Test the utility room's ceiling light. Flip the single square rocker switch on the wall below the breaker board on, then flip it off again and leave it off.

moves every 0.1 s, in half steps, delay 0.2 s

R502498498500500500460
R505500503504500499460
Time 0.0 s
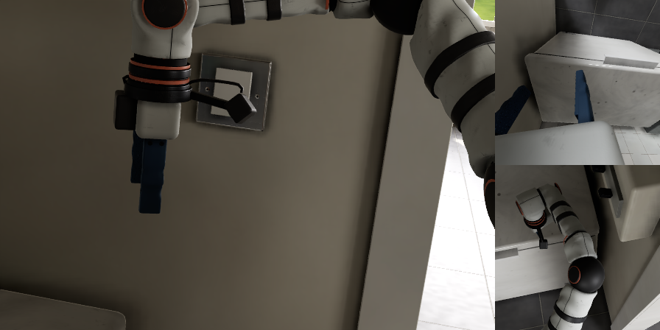C516 R481577463500600500521500402096e546513476

R508502510507498496460
R513502522515496493460
R518504535526494490460
R520502545530492489460
R521500549532492487468
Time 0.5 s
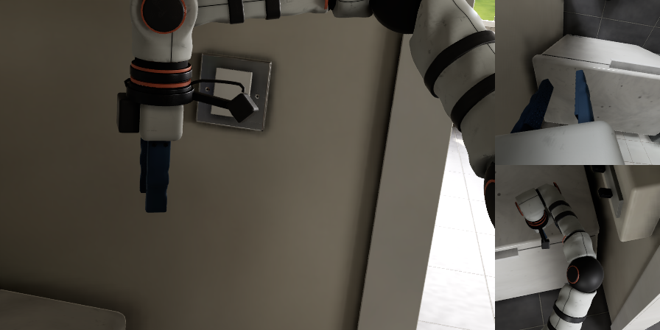C516 R484578468505599512524511403032e545513475

R523494550534494486500
R521490549536494486500
R519484547534496486500
R517480547534496486500
R517476547536496486500
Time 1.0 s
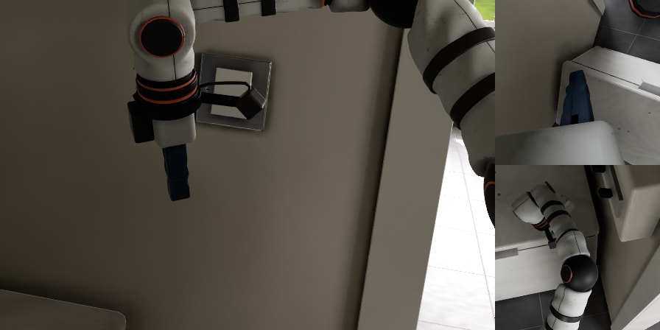C516 R489576482515589542532536412000e543511472

R516472546536496486500
R515468542534498488500
R513464540534498488500
R513460538536498488500
R510456535537500490500
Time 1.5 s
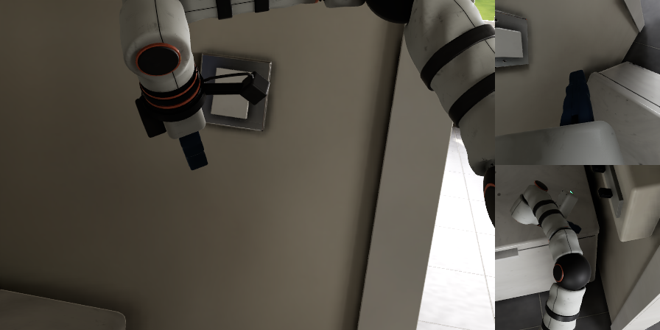C516 R493568495524568569540558429000e542510469

R509454531535500490500
R508452527535500490500
R506460519529500492500
R505470511520500496500
R503482503510500498500
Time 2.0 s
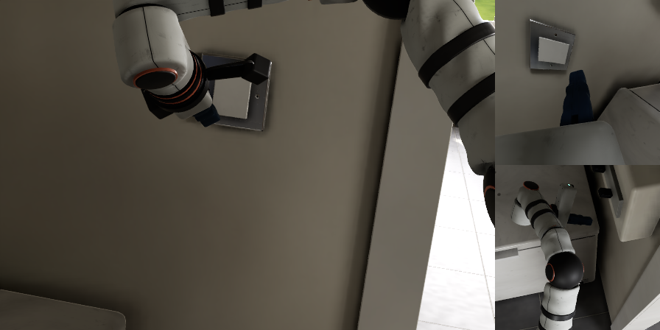C516 R495556504529541587547573450000e539509465

R502492500504500499500
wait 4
R503500497
R505500497
hold
hold
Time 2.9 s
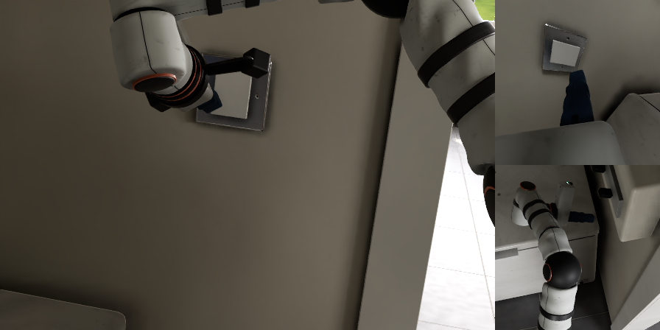C516 R495554505529537588547575453000e539508465

R502500500
R506506509
R511512522
R516522544
R519530559
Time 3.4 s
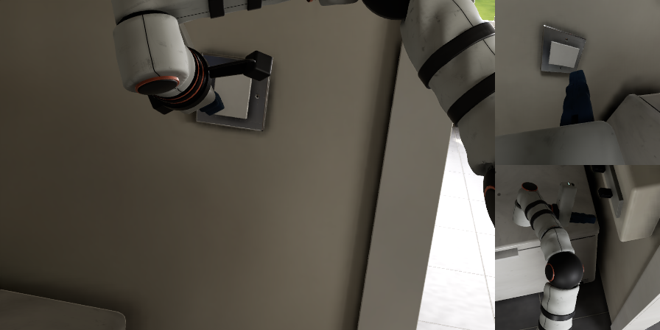C516 R496556507529537588547575453000e540510467

R519526557
R516518546
R513508532
R509502521
R507500515
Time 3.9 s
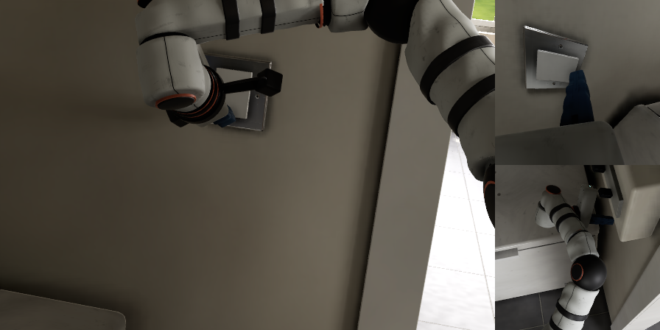C516 R500562522529537588547575453000e545517480

R505500513
R504500509
R504500507
hold
hold
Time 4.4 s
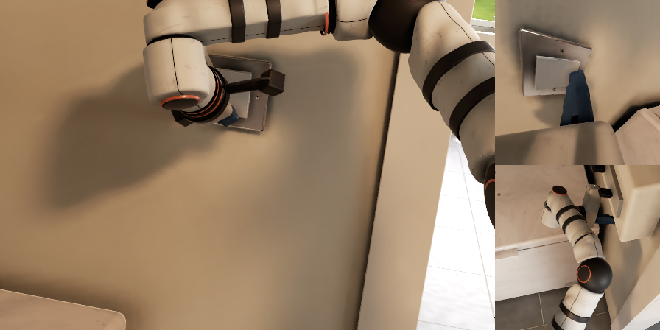C516 R501562524529537588547575453000e547519482

R500496490
R497492476
R497476468
R497458470
R500458490
R505468511
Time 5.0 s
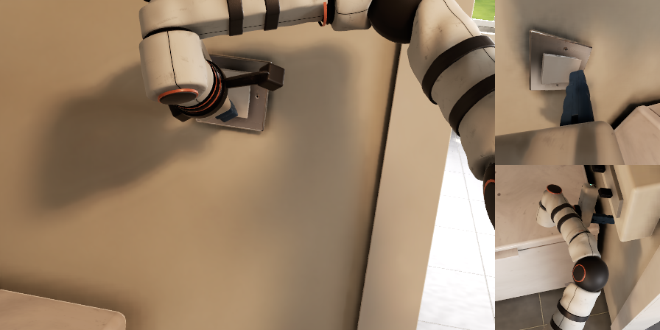C516 R500557519529537588547575453000e546514478

R507480523
R507490523
R505494515
R505496511
R504498507
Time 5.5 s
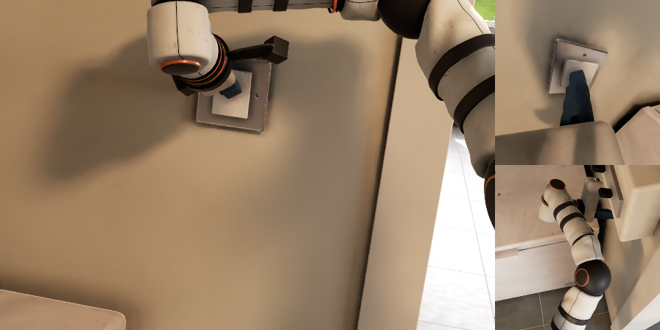C516 R501552524529537588547575453000e549515480

R502498502
R501500494
R497500478
R490498455
R486498439
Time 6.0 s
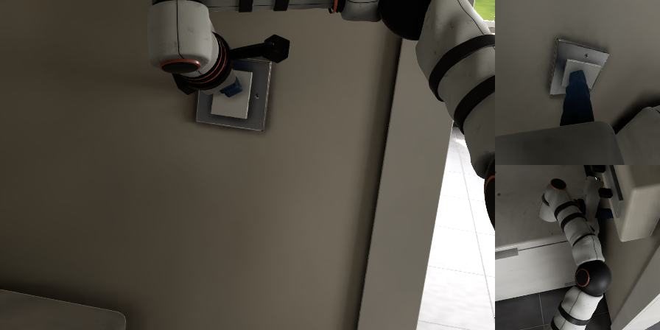C516 R501552523529537588547575453000e548514479

R486498448
R490500465
R497500486
R502500498
R504500499
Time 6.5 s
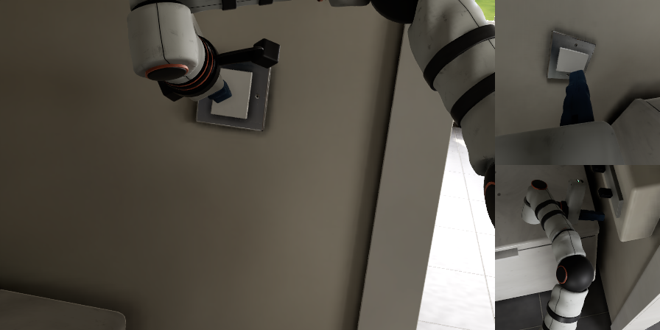C516 R497552512529537588547575454000e543510471

hold
hold
hold
R502498498
R502496498
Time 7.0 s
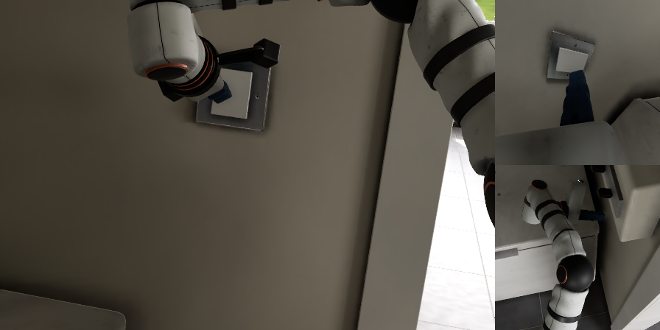C516 R497552512529537588547575453000e543510471

hold
hold
hold
R503502485500496500540
R506504470498490498540
R508506455498484498540
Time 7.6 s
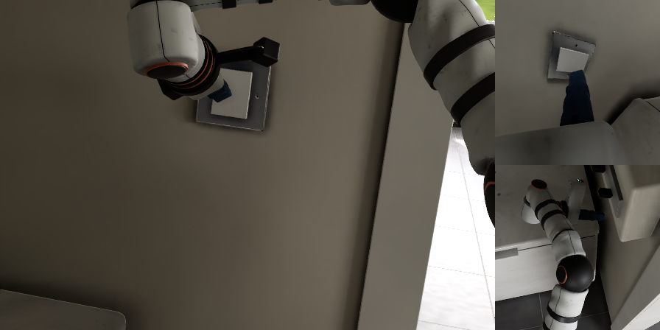C516 R497552512529537588547575453000e544509470

R510508444497480497540
R510508451495484497540
R507506466498488498540
R502504483
hold
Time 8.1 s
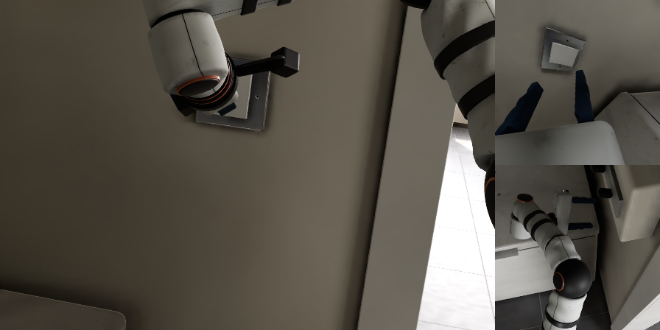C516 R499554500516538591556573459088e548504467

R500500498498500500500
hold
hold
hold
hold
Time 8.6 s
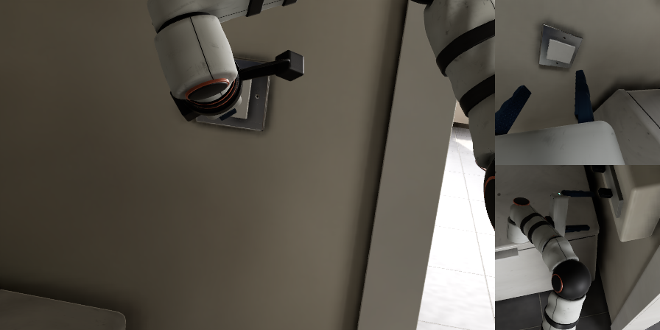C516 R499554499514539591557572460096e548504467

hold
hold
hold
hold
hold
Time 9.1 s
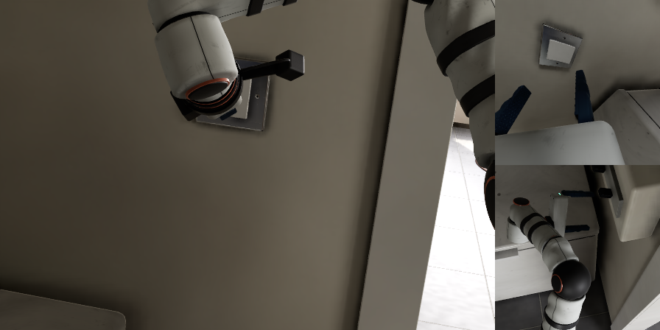C516 R499554499514539591556572460096e548504467

hold
hold
hold
hold
hold
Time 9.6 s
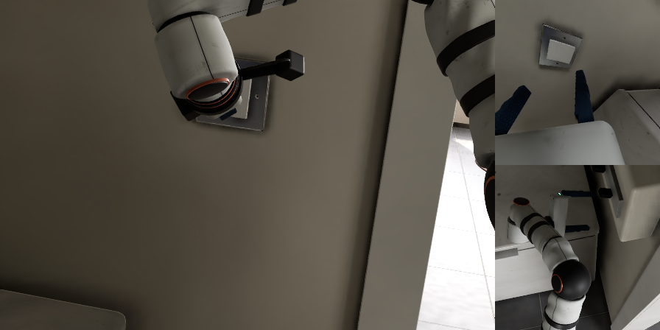C516 R499554499514539591556572460096e548504467

done
